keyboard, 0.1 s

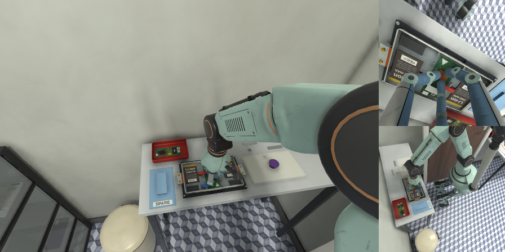R 86 564 336, 1 100 0, -99 1 -15, 13, tips 0 -11 143, 14 6 146, -15 7 145. Base. Camera 1389, 0 68 73, 100 0 0

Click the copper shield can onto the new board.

> r2 x13
